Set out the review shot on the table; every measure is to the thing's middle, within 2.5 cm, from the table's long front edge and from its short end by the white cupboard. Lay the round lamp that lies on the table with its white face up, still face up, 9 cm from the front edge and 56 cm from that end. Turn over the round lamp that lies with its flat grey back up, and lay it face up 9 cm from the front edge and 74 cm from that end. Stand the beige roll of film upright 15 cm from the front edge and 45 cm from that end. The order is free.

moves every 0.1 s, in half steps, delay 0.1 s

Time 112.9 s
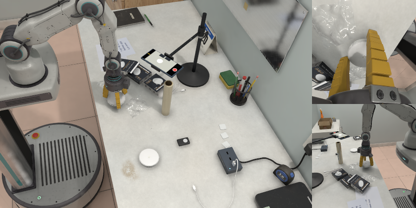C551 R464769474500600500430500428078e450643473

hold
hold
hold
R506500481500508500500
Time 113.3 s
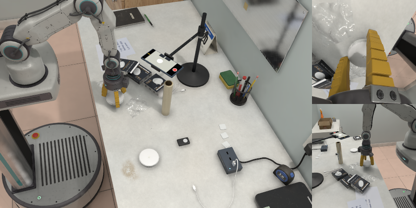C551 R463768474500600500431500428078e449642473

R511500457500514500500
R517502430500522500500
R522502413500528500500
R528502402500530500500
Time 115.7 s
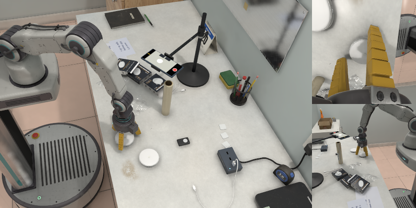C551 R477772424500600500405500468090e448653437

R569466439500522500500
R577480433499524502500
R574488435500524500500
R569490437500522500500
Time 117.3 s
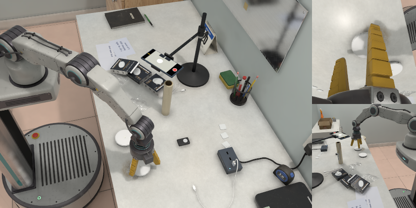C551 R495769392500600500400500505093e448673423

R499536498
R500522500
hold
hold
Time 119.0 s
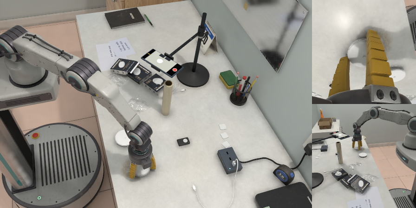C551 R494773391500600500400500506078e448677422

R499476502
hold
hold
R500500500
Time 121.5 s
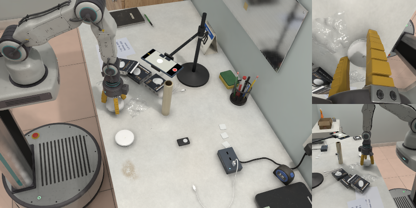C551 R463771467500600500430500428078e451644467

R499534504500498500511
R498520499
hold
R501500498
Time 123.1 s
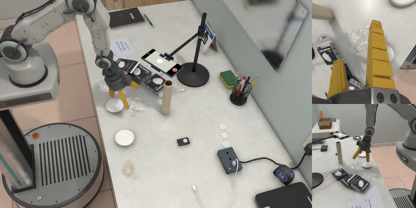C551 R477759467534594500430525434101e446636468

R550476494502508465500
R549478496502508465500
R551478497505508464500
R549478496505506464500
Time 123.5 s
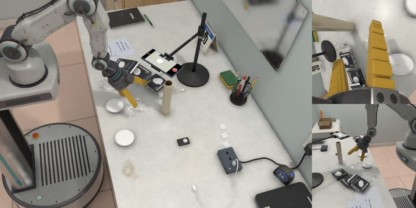C551 R488754467558582499435545439101e446638467

R549476496504506466500
R549476496505506464500
R549476496505506464500
R550476494507506464500
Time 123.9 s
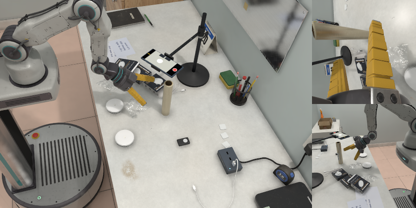C551 R499749466577564498446563444101e450643467

R552476495507506464500
R547476496507504464500
R540478498505504468500
R532484497504502474500
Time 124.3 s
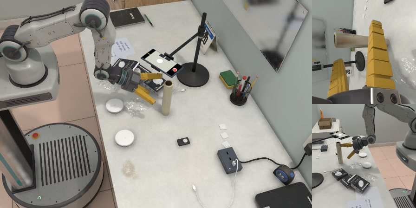C551 R509744465590543498462577449101e454650466

R519490500
hold
R500498500501500498500
hold
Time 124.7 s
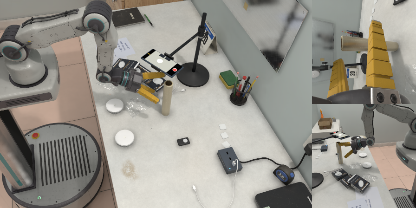C551 R513742465594535498469581450101e456654466

hold
R513506498500500500481
R528512498
R539514497
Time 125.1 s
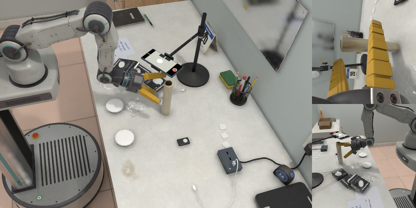C551 R515743465594534497469581451101e456655466

R541514496
R539512497
R530510499
R517506499
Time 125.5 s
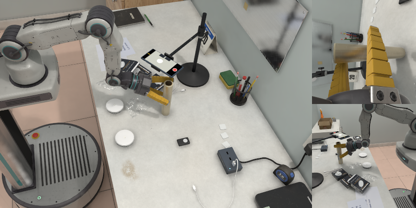C551 R523746464594534497469581451084e457659466

hold
hold
R498498499500500500465
hold
hold
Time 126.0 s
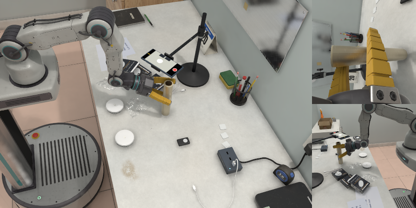C551 R525746464594534497469581451083e458660466

hold
hold
hold
hold
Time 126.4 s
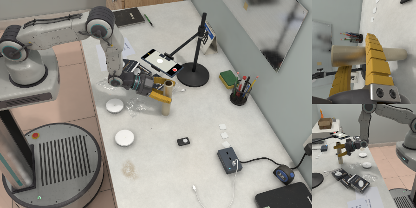C551 R524746464594534497469581451060e458660466

hold
R500498500
R500488500500500500492
R501474498
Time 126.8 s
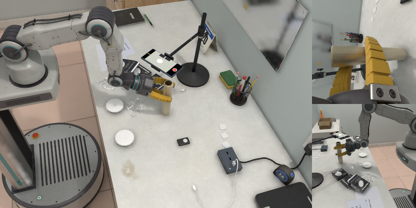C551 R524746464594534497469581451053e458660466

R501468498
R498472499
R498482499
hold
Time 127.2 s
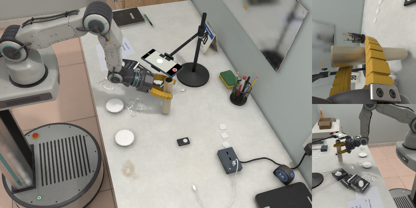C551 R524740464594534497469581451053e456654466

hold
hold
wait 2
R495500482500504500500
R487500460500508500500
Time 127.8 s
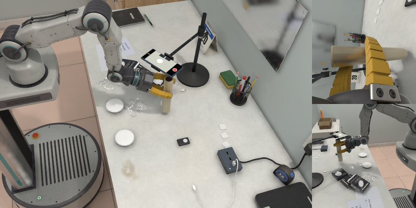C551 R524740464594534497469581451053e455654466

R477498439500512500500
R470498420500516500500
R467500408500518500500
R467502402500520500500
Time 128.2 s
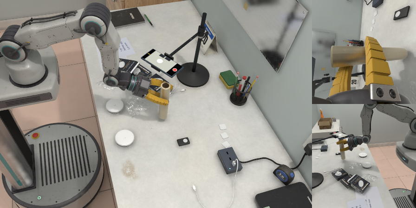C551 R520740452593534489465581453053e455653460

R467502402500520500500
R465500402500522500500
R466500400500522500500
R465500402500522500500
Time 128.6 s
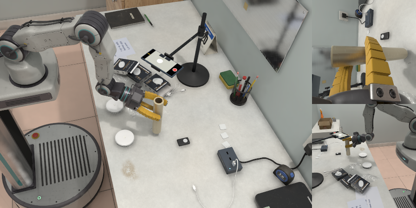C551 R513740432591534476458581459053e452653448

R465500403500520500500
R465500408500520500500
R471504422500516500500
R478510441500512500500
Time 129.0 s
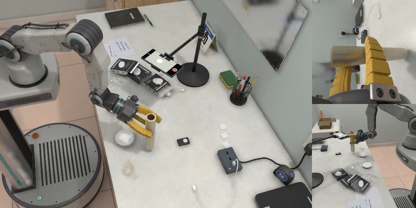C551 R506740412586534462453582466053e449653437

R486516462500508500500
R491518481
R496520493
R499520498500500500537
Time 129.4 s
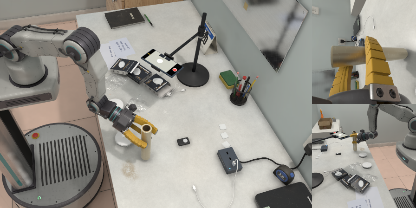C551 R503743403583534457451582470053e448656432

R501514498
hold
hold
hold
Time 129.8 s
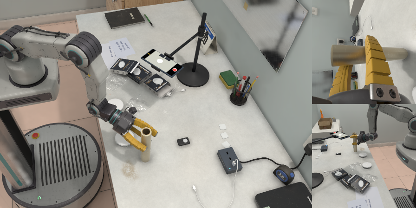C551 R503746403583534457451582470061e448659431

hold
hold
hold
hold
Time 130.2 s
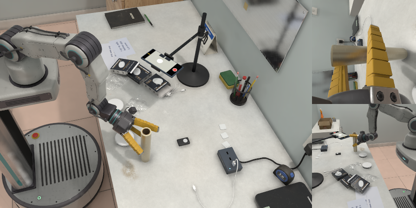C551 R503746403583534457451581470092e448659431

hold
R486490510500500500508
R472478523500498500500
R462466530
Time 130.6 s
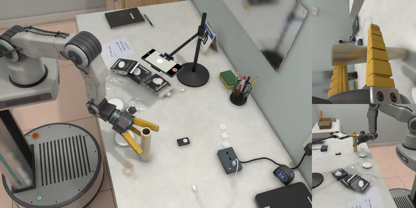C551 R502745403583534457451581470092e448658432

R458458529499498502500
R463444524504498507500
R469430518507500512500
R477420514509500517500
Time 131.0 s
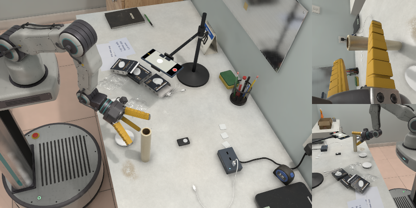C551 R493736409583537458449580470101e444647434

R483418509510500522500
R488432507509500519500
R490452505507500512500
R498476501504500507500
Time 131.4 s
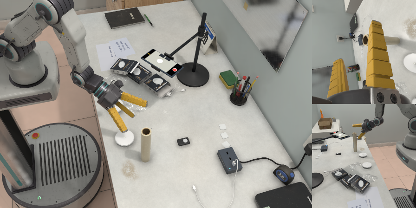C551 R489720412577550461439575475101e429625442

R502492501501500502500
hold
hold
hold
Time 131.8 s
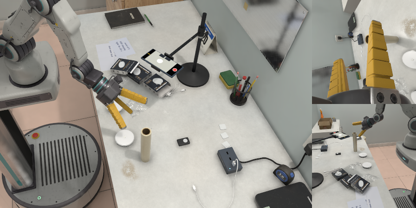C551 R489717412576553462436573476101e425621444

hold
hold
R502500499
hold
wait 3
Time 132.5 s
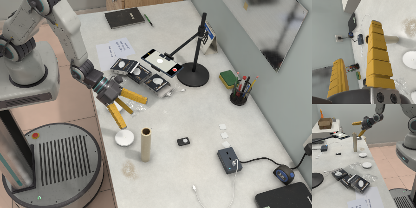C551 R489717412576553462436573476101e425621444

hold
hold
hold
hold
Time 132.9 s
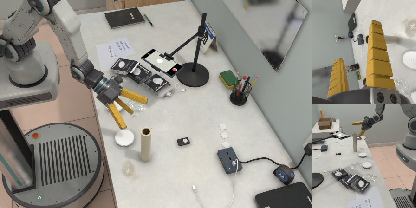C551 R489717412576553462436573476101e425621444

hold
hold
hold
hold
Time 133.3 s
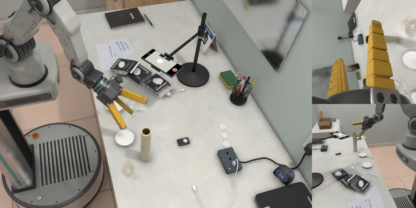C551 R489717412576553462436573476101e425621444

done
